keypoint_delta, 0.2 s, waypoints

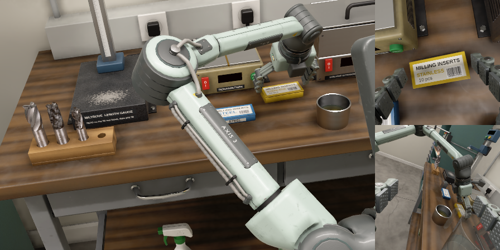R 434 407 748, -100 7 5, 3 -19 98, 116. L 163 594 977, -8 85 52, 99 0 15, 103. Camera 627, -6 58 82, 99 11 0

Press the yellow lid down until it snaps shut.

R500500500 L500490498
